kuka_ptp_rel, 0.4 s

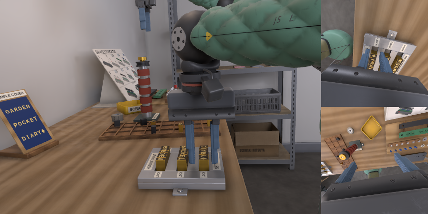R joints 129 42 -105 92 -62 100 -131, 766 -230 330, 0 0 -100, 0 -100 0, 110. L joints 113 74 -106 126 98 -91 -42, 592 389 43, 0 -1 -100, 100 -6 0, 29. Torso joints 479. Camera 610 861 234, 11 -97 -20, -99 -10 -7

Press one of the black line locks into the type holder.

R: PTP_REL {A1 -0.09, A2 0.03, A3 -0.04, A4 0.01, A5 -0.05, A6 -0.08, A7 -0.04}
L: PTP_REL {A1 1.80, A2 -6.67, A3 1.20, A4 -2.29, A5 3.66, A6 -0.24, A7 -11.07}
SET_torso({t1 1.0})
